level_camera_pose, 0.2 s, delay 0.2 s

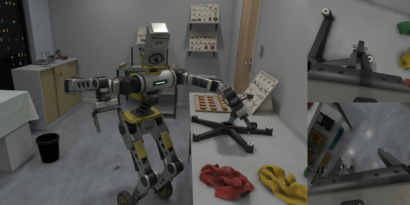R -199 451 1024, 23 93 -29, -79 0 -62, 110. L 515 508 1178, 58 81 -7, -13 0 -99, 13. Base. Camera 634, 0 31 95, 100 0 0
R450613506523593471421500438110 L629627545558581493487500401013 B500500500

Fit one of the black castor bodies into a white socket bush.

L627628536558581493487500401000
